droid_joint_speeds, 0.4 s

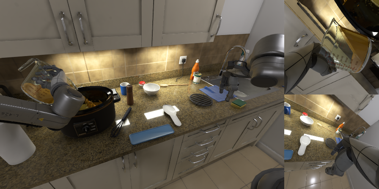R joints 76 129 -73 138 76 -65 71, 426 -550 1211, -1 0 -100, 83 -56 -1, 31, tips 13 18 134, 16 84 135, 6 47 80, -11 43 71. L joints 108 44 -119 111 11 -104 41, 735 182 1289, 49 86 15, -85 51 -12, 4, tips 16 -38 135, 22 -52 131, 9 -65 140, -10 -82 132. Torso joints 776. Base. Camera 140 -36 1497, 78 -32 -53, -38 -92 0

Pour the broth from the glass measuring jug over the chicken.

[0.00, 0.00, 0.00, 0.00, 0.00, 0.00, 0.00, 0.70, 0.000, 0.000, 0.000, 0.000, 0.000, 0.000, 0.000, 0.000, 0.000, 0.000, 0.000, 0.000, 0.03, -0.10, -0.17, -0.08, -0.12, -0.01, -0.18, 1.00, 0.000, 0.000, 0.000, 0.000, 0.000, 0.000, -0.001, 0.003, -0.002, 0.000, 0.000, 0.000, -0.001, 0.000, 0.000, 0.000]
